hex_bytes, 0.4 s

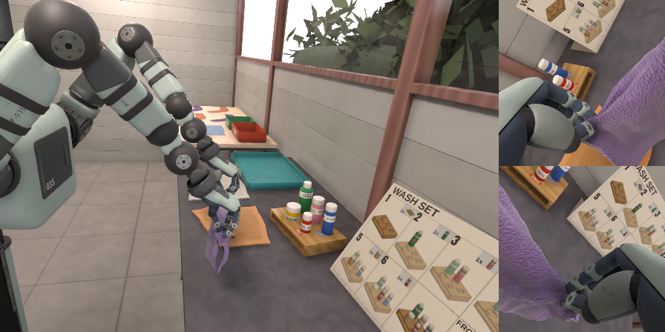R -28 391 628, 0 100 -1, 99 0 16, 1, tips 14 27 104, 18 41 105, 3 41 106, -11 39 102. L -40 388 810, -1 100 1, -100 -1 1, 1, tips 12 -37 102, 18 -51 106, 3 -50 105, -11 -43 102. Base. Camera 578, 3 34 94, 100 -8 0

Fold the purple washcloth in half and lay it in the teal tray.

800800800800800800FFF800800800800800800800800800800800800800800800800800800FFF800800800800800800800800800800800800800800800
